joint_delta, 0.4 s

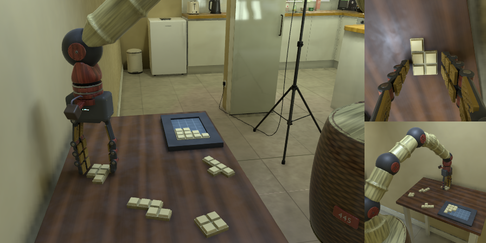R joints 31 47 11 71 0 51 97, 654 -377 27, 0 0 -100, 79 -62 0, 60. Torso joints 223. Camera 825 298 414, -48 -79 -39, -85 52 -1

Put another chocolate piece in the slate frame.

R501498502504500492499478
